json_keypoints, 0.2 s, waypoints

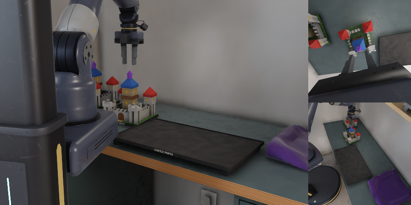R 629 8 983, 0 0 -100, -25 -97 0, 34. Base. Camera -829 -439 1202, 94 22 -25, 23 -97 1
{"arm": {"points": [629.6, 8.1, 1102.5, 636.2, 34.0, 982.5, 622.4, -18.4, 982.6]}, "base": [0.0, 0.0, 0.000]}

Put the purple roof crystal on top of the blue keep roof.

{"arm": {"points": [604.3, 7.7, 1132.0, 615.1, 50.9, 1011.9, 592.2, -35.9, 1012.1]}, "base": [-0.1, 0.0, 0.000]}
